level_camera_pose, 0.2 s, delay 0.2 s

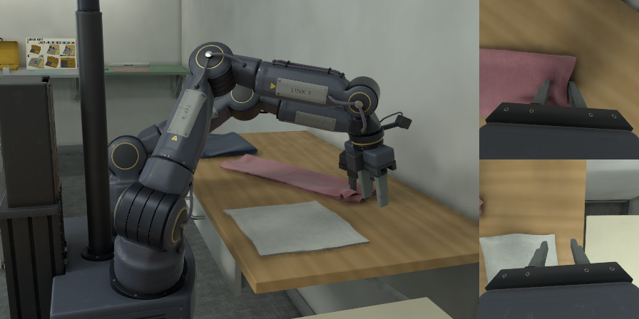R 299 363 990, 24 97 9, 37 0 -93, 45. L 354 466 1307, 16 93 32, 73 11 -67, 37. Base. Camera 1354, 1 28 96, 100 -3 0
R575591497524597509537500407045 L589616577516593532573511433037 B500500500

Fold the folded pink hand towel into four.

L588617578516593532573511433031
